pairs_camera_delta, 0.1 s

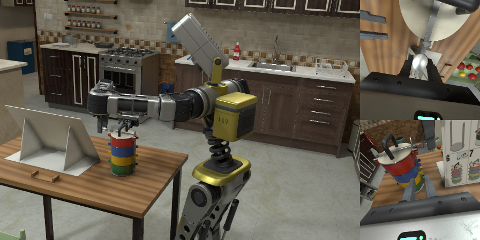R -290 59 1736, -29 65 -70, -95 -14 27, 24. L -363 42 1640, -15 93 35, -32 29 -90, 35. Base. Camera 786, 6 -94 -32

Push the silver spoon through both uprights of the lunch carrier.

L: position x=+7 y=+1 z=-2 rotation rx=+0.0 ry=+0.1 rz=+0.0 grip=-10 | base forward=+0 left=+0 turn_left=+0.0
